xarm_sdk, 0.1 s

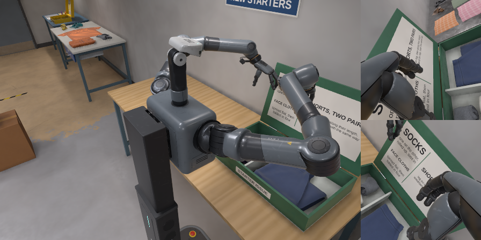R 535 -191 477, -1 1 -100, 94 35 0, 51, tips 16 13 123, 27 80 125, 6 81 125, -16 81 121. L 651 100 432, 3 -6 -100, -41 91 -7, 95, tips 17 9 123, 29 -102 125, 6 -103 125, -18 -102 121. Base. Camera -377 -724 1076, 42 71 -56, 84 -54 -6
right.set_servo_cartesian([534.5, -190.9, 476.5, -179.8, -0.6, 110.2])
right.set_gripper_position(452)
right.move_thumb(16.4, 13.0, 123.4)
right.move_index(26.6, 80.4, 124.5)
right.move_middle(5.6, 80.8, 124.5)
right.move_ring(-15.6, 81.1, 121.4)
left.set_servo_cartesian([651.5, 99.6, 431.7, -176.2, 0.1, -155.7])
left.set_gripper_position(837)
left.move_thumb(17.3, 8.7, 123.2)
left.move_index(28.6, -102.0, 124.9)
left.move_middle(5.6, -102.5, 124.6)
left.move_ring(-17.6, -102.3, 121.1)
base.move(0.0, 0.0, 0.0)

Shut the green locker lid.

right.set_servo_cartesian([534.8, -191.1, 479.2, -179.8, -0.6, 110.2])
right.set_gripper_position(451)
right.move_thumb(16.5, 12.8, 123.4)
right.move_index(26.9, 80.6, 124.6)
right.move_ring(-15.9, 81.2, 121.4)
left.set_servo_cartesian([651.8, 99.5, 434.6, -176.2, 0.1, -155.7])
left.move_thumb(17.1, 9.5, 123.3)
left.move_index(28.9, -102.1, 125.0)
left.move_middle(5.6, -102.7, 124.7)
left.move_ring(-17.8, -102.6, 121.1)
